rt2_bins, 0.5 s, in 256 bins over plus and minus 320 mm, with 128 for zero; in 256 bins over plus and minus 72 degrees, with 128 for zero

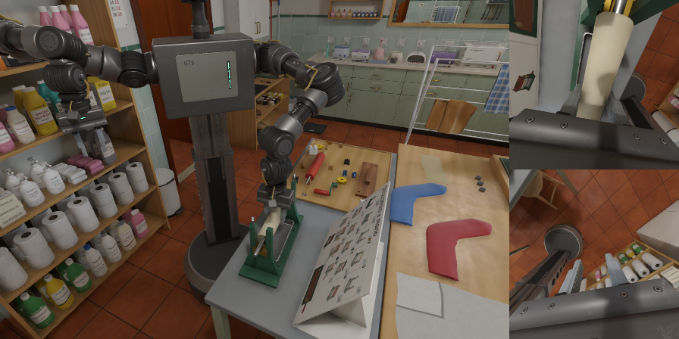R 349 -389 1231, 1 0 -100, 34 -94 1, 42. L 539 119 973, 0 0 -100, -64 -77 0, 43. Base. Camera 1167 -119 1614, -80 22 -55, 28 96 -3

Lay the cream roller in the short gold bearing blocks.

0 128 128 128 128 128 128 159 128 128 122 128 128 128 178 128 128 128
